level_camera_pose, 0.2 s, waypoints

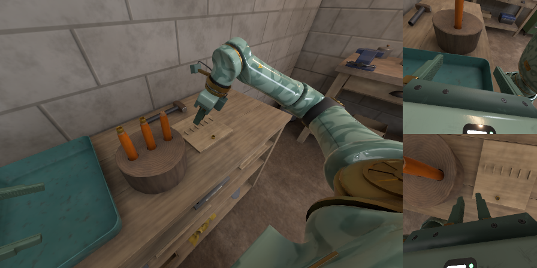R -7 297 397, -38 92 12, 42 5 91, 25. L -340 317 108, 73 42 54, 58 3 -82, 110. Base. Head -36 43. Camera 464, 0 68 73, 100 0 0
R498574349462592512542505591025 L415579277573542554558503418110 B500500500 E500500

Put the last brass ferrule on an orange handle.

R505584354466593515548504588025
